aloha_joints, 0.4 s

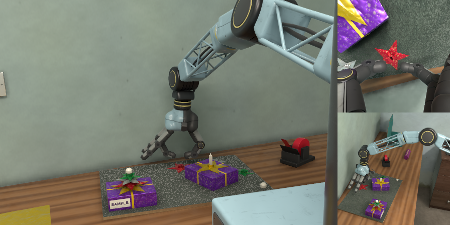R joints 4 72 20 49 -16 59 -68, 970 87 47, 2 9 -100, 20 97 9, 27, tips 0 -27 158, 30 122 159, 0 24 160, -30 122 159. Torso joints 523. Camera -253 371 509, 95 -20 -23, -21 -98 -5
[0.067, 1.263, 0.347, 0.855, -0.286, 1.034, -1.180, 0.18, 0.000, -0.027, 0.158, 0.030, 0.122, 0.159, 0.000, 0.024, 0.160, -0.030, 0.122, 0.159, 0.523]

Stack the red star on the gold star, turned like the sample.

[0.065, 1.300, 0.342, 0.844, -0.289, 1.007, -1.184, 0.18, 0.000, -0.027, 0.158, 0.030, 0.125, 0.157, 0.000, 0.024, 0.160, -0.030, 0.125, 0.157, 0.523]
